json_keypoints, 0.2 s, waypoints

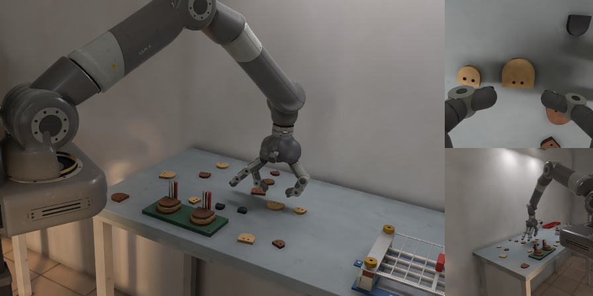R 700 24 45, 0 0 -100, -54 84 0, 51, tips 0 -38 160, 30 124 157, 0 36 162, -30 125 157. Base. Camera -145 -922 638, 53 77 -35, 83 -55 5
{"arm": {"points": [700.3, 24.2, 165.3, 718.9, -5.5, 45.2, 680.8, 54.2, 45.4], "thumb": [0.0, -37.8, 160.1], "index": [30.3, 124.2, 157.0], "middle": [0.0, 36.4, 161.9], "ring": [-30.3, 124.8, 156.9]}, "base": [0.0, 0.0, 0.000]}

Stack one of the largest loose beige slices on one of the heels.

{"arm": {"points": [700.2, 24.3, 154.1, 719.0, -5.7, 34.1, 680.9, 54.5, 34.2], "thumb": [0.0, -37.7, 160.2], "index": [30.3, 124.0, 157.2], "middle": [0.0, 36.4, 161.8], "ring": [-30.3, 124.9, 157.2]}}
